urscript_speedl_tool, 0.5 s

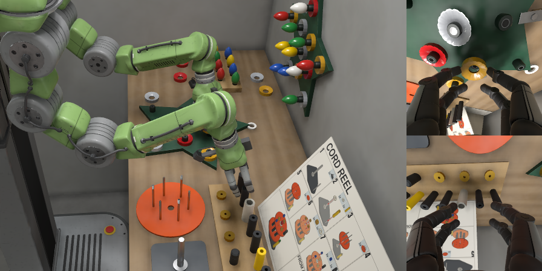R 150 907 832, 34 94 4, -12 0 99, 61, tips 18 -38 147, 18 38 147, -18 38 147, -18 -38 146. L 85 976 1118, 19 94 -28, 83 0 56, 43, tips 18 29 147, 18 -30 147, -18 -20 145, -18 20 145. Base. Camera 1879, 4 67 74, 100 -6 0

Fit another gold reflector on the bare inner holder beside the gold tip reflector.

speedl(in_tool([0.000, 0.000, -0.001, 0.00, 0.00, 0.00]), a=5) # right
rq_move(132) # right
set_thumb([0.000, 0.000, 0.000]) # right
set_index([0.000, 0.000, 0.000]) # right
set_middle([0.000, 0.000, 0.000]) # right
set_ring([0.000, 0.000, 0.000]) # right
speedl(in_tool([0.005, 0.002, 0.011, 0.00, 0.00, 0.00]), a=5) # left
rq_move(198) # left
set_thumb([0.000, 0.000, 0.000]) # left
set_index([0.000, 0.000, 0.000]) # left
set_middle([0.000, 0.002, -0.001]) # left
set_ring([0.000, 0.000, 0.000]) # left
set_base([0.000, 0.000, 0.000])
